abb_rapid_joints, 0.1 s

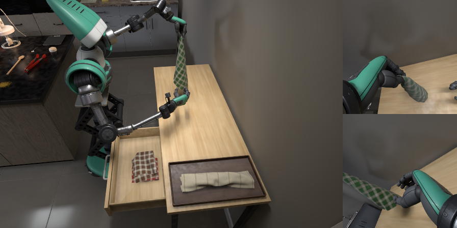R joints 15 36 -15 100 107 -31 24, 543 -117 1058, 10 99 -3, 100 -10 -1, 30, tips 15 24 125, 21 69 125, 4 70 125, -12 70 121, -28 72 109. L joints 105 30 -64 86 64 -95 68, 571 83 1304, 11 -23 -97, -97 -25 -6, 0, tips 17 -41 125, 25 -50 126, 4 -47 125, -12 -46 122, -28 -49 109. Torso joints 317. Base. Camera 354 -1139 1863, 9 71 -70, 99 -12 0
T_ROB_R: MoveAbsJ [15.3,36.1,-15.1,100.3,106.6,-31.4,23.7], vmax, fine, tool0;
T_ROB_R: g_MoveTo 30.3;
T_ROB_R: Set_thumb [15.3,24.0,124.5];
T_ROB_R: Set_index [20.8,69.1,125.5];
T_ROB_R: Set_middle [3.8,69.6,125.2];
T_ROB_R: Set_ring [-12.2,69.8,121.5];
T_ROB_R: Set_little [-27.6,71.6,109.2];
T_ROB_L: MoveAbsJ [104.7,29.7,-63.8,85.7,63.9,-95.2,67.9], vmax, fine, tool0;
T_ROB_L: g_MoveTo 0.0;
T_ROB_L: Set_thumb [16.9,-41.0,124.7];
T_ROB_L: Set_index [24.6,-50.1,125.7];
T_ROB_L: Set_middle [4.2,-46.9,125.2];
T_ROB_L: Set_ring [-12.5,-46.4,122.0];
T_ROB_L: Set_little [-27.9,-49.2,109.3];
Set_torso [317.2];
Set_base [0.0,0.0,0.0];

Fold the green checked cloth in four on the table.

T_ROB_R: g_MoveTo 30.5;
T_ROB_R: Set_thumb [15.1,23.9,124.5];
T_ROB_R: Set_middle [4.4,69.9,125.4];
T_ROB_R: Set_ring [-12.0,69.9,121.8];
T_ROB_R: Set_little [-27.4,71.1,109.0];
T_ROB_L: MoveAbsJ [107.1,26.4,-66.2,81.5,62.7,-98.9,66.2], vmax, fine, tool0;
T_ROB_L: Set_thumb [17.7,-68.3,112.1];
T_ROB_L: Set_index [19.6,-35.7,119.6];
T_ROB_L: Set_middle [4.7,-40.4,121.3];
Set_base [-0.2,0.1,0.0];
